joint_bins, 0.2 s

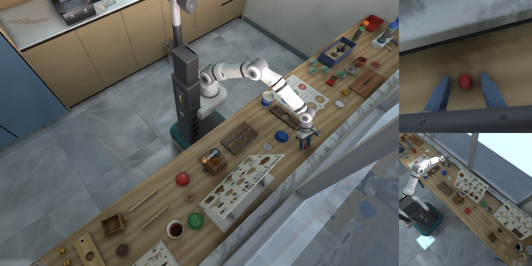R joints 81 47 68 -15 39 -150, 148 -766 20, -9 -47 -88, -98 19 0, 44. Torso joints 301. Base. Camera -738 -782 1212, 34 37 -87, 75 -66 1

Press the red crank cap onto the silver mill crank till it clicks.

128 128 128 128 127 128 103 128 128 128 128
